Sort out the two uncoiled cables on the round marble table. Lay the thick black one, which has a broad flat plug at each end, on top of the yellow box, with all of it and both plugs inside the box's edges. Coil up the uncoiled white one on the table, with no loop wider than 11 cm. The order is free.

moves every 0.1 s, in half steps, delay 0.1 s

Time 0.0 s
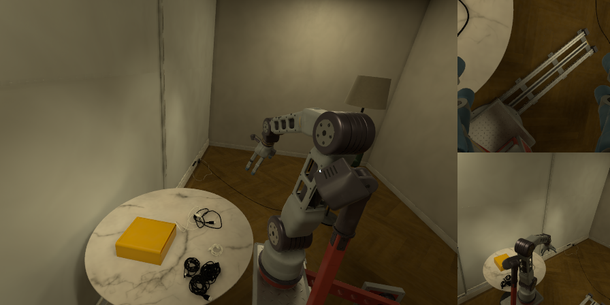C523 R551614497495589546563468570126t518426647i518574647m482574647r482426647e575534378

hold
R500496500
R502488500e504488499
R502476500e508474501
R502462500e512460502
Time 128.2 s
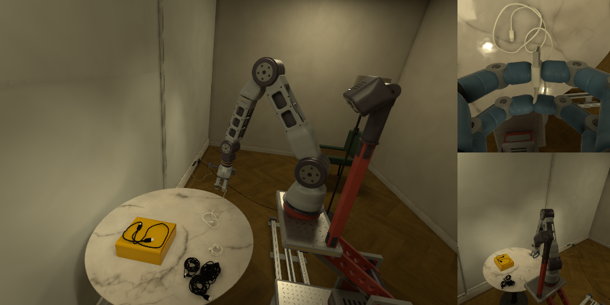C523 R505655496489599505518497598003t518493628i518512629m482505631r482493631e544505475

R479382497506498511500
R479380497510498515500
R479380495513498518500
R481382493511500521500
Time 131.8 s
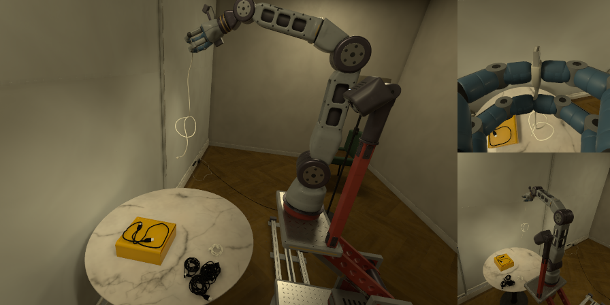C523 R460492487419552527531499595003t518493628i518512629m482505631r482494631e599486445

hold
hold
hold
hold
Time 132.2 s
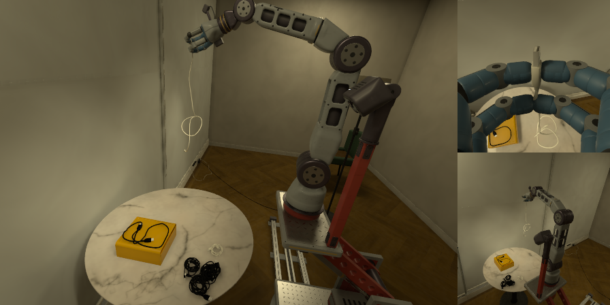C523 R460492487419552527531499595003t518493628i518512629m482505631r482494631e599486445

hold
hold
hold
hold
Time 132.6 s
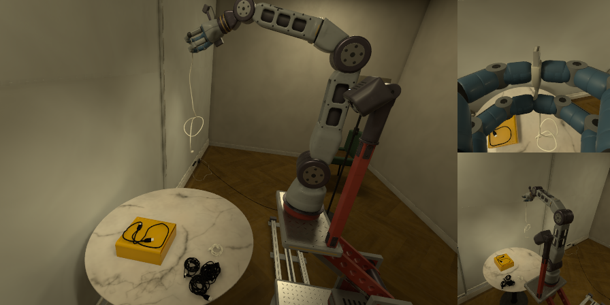C523 R460492487419552527531499595003t518493628i518512629m482505631r482494631e599486445

hold
hold
hold
hold
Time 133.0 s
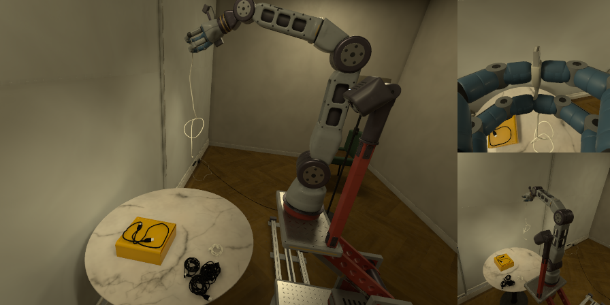C523 R460492487419552527531499595003t518493628i518512629m482505631r482494631e599486445

hold
hold
hold
hold
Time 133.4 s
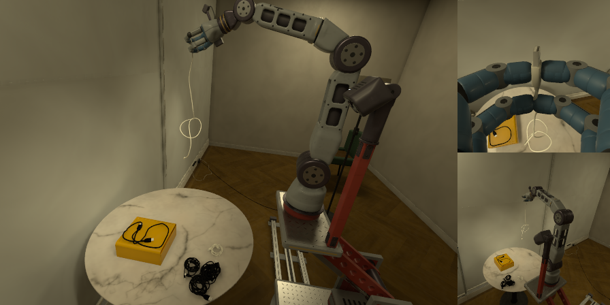C523 R460492487419552527531499595003t518493628i518512629m482505631r482494631e599486445

hold
hold
hold
hold
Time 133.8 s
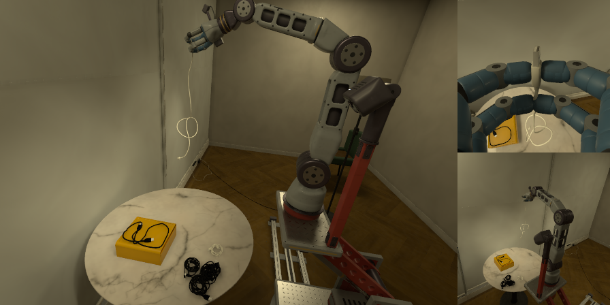C523 R460492487419552527531499595003t518493628i518512629m482505631r482494631e599486445

hold
hold
hold
hold
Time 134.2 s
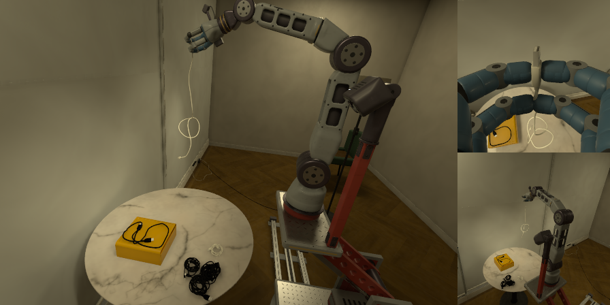C523 R460492487419552527531499595003t518493628i518512629m482505631r482494631e599486445

hold
hold
hold
hold
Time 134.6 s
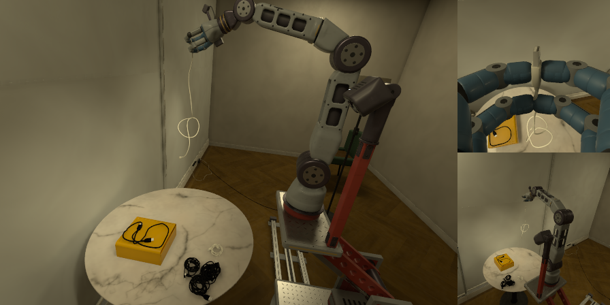C523 R460492487419552527531499595003t518493628i518512629m482505631r482494631e599486445

hold
hold
hold
hold
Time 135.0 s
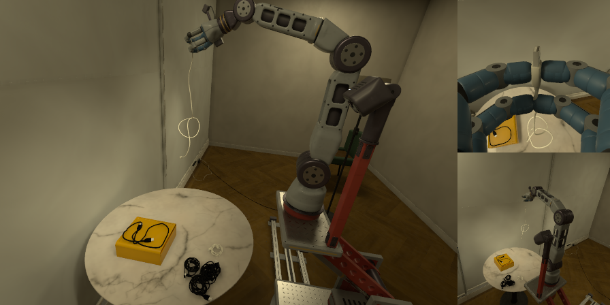C523 R460492487419552527531499595003t518493628i518512629m482505631r482494631e599486445

hold
hold
hold
hold
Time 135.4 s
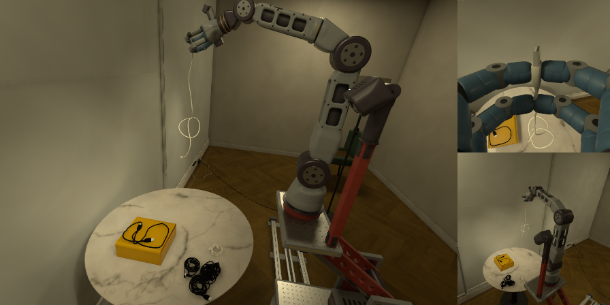C523 R460492487419552527531499595003t518493628i518512629m482505631r482494631e599486445

hold
hold
hold
hold
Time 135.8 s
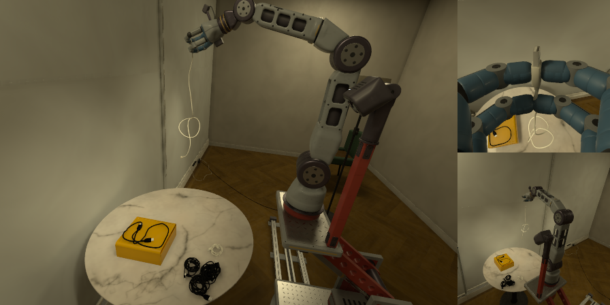C523 R460492487419552527531499595003t518493628i518512629m482505631r482494631e599486445

hold
R475538505e480516505
R449576511502502498500
R432604517
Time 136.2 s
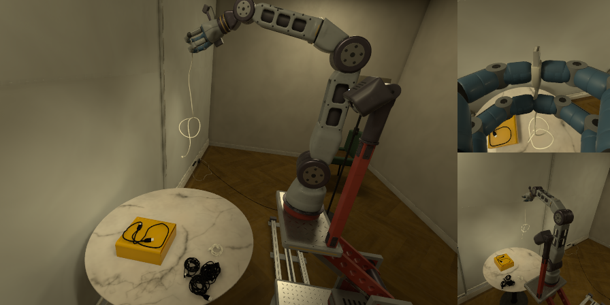C523 R459493487418551527531499595003t518493628i518512629m482505631r482494631e598487445

R446592516500500500500
R444596516498498500500
R442602516
R448600515500498498500
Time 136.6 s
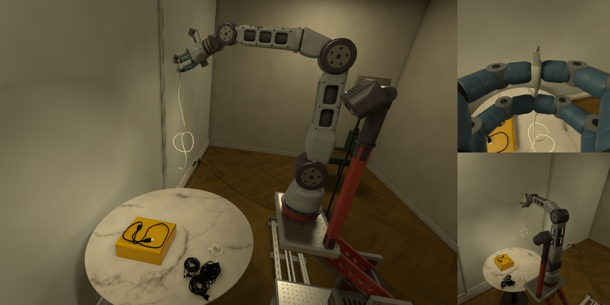C523 R446514491419553527531498595003t518493628i518512629m482505631r482494631e589489447

R448604515
R450602515
R452602517498500500500
R452604517
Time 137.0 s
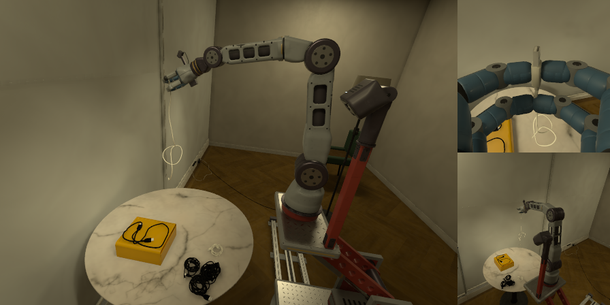C523 R434537494420554526530498595003t518493628i518512629m482505631r482494631e574490452

R456598514500500498500
R473562508
R490524503
hold
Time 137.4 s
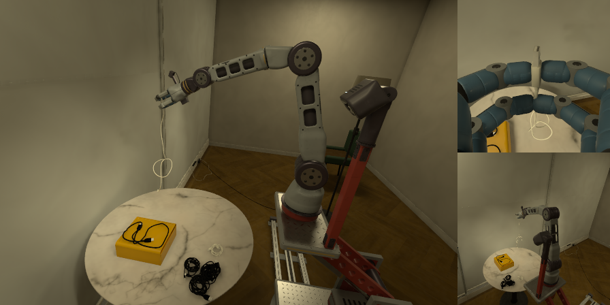C523 R427554496420554526530499595003t518493628i518512629m482505631r482494631e565493454

hold
hold
hold
R501476510
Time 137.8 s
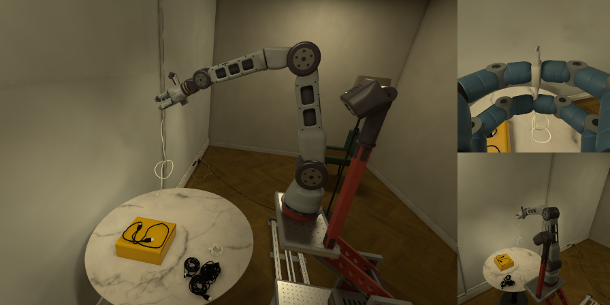C523 R427554496420554526530499595003t518493628i518512629m482505631r482494631e565493454

R505448522
R507416537
R509392549
R510344561
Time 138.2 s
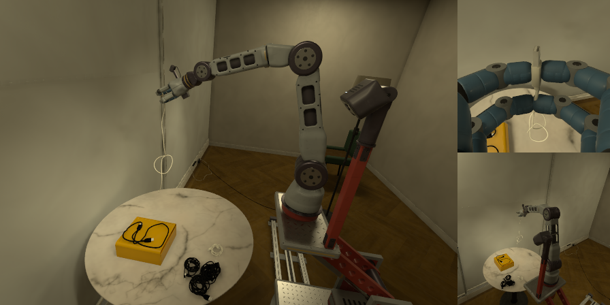C523 R428542502420554526530499595003t518493628i518512629m482505631r482494631e568492455

R513306567
R511348549
R505440522
R497568505
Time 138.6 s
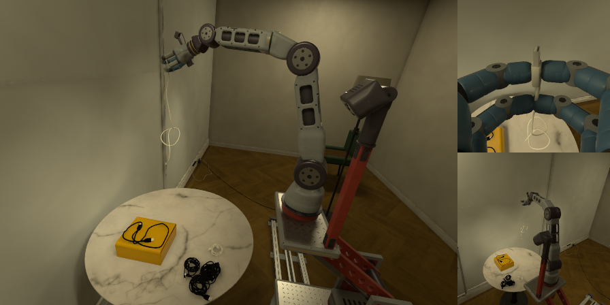C523 R430511513420555526530499595003t518493628i518512629m482505631r482493631e566493458

R494672503
R496678503
R502594500
R504458497
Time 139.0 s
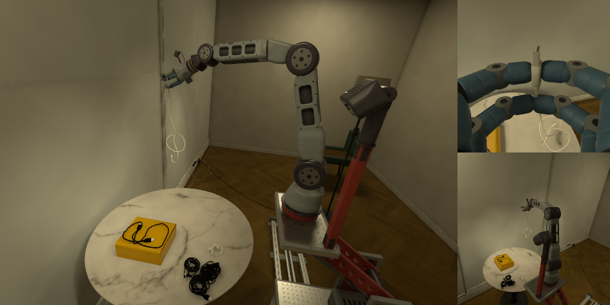C523 R430538514420554526530499595003t518493628i518512629m482504631r482493631e567493458

R502346498
R504316497
R504388499
R498514500
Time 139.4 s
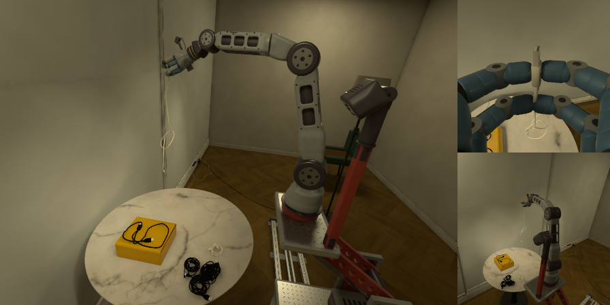C523 R430512513420554526530498595003t518493628i518512629m482504631r482493631e566493458

R494634503
R494688503
R500634502
R504518499
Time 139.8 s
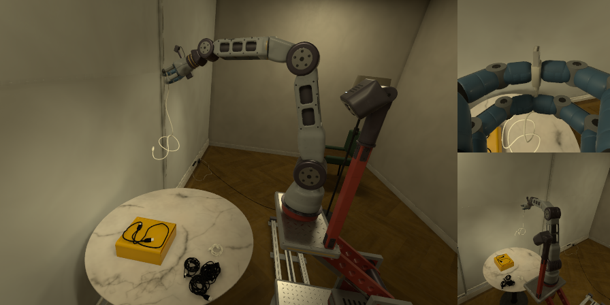C523 R429533513420555526530499595003t518493628i518512629m482504631r482493631e567493458

R504386497
R502314498
R506350497
R502442500
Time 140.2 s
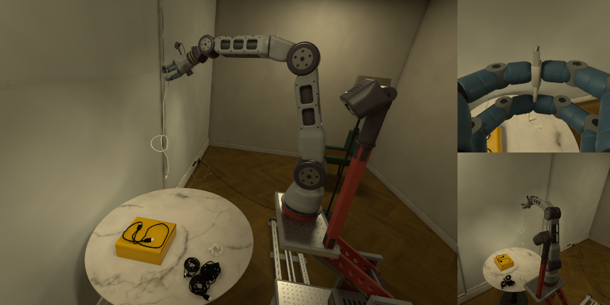C523 R430513513420554526530498595003t518493628i518512629m482504631r482493631e567493458

hold
R500502500
hold
hold
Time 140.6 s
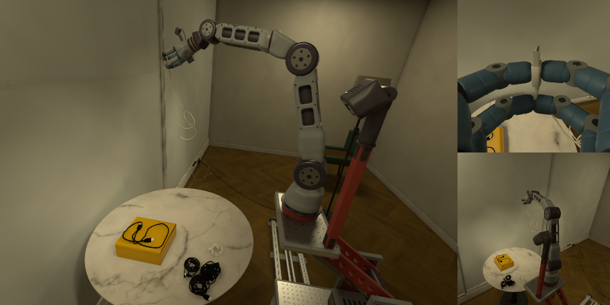C523 R430511513420554526530499595003t518493628i518512629m482504631r482493631e566493458

hold
hold
hold
hold
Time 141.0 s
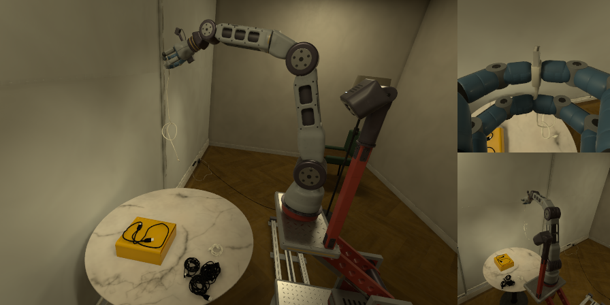C523 R430511513420554526530499595003t518493628i518512629m482504631r482493631e566493458

hold
hold
hold
hold
